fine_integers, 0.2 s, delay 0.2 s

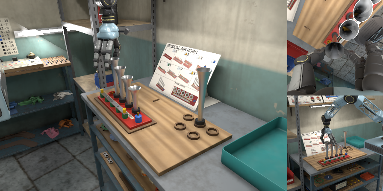R 625 359 255, -1 0 -100, -82 -57 1, 41, tips 0 -36 176, 30 98 175, 0 28 178, -30 98 175. Base. Camera 210 -593 523, 48 77 -42, 84 -54 -4
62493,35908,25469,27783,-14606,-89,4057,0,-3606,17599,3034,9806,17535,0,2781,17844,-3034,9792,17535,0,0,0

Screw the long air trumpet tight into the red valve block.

62754,35448,25643,27307,-15472,-86,2525,0,-2340,17299,3034,9499,17656,0,619,17099,-3034,9485,17655,4,0,-2
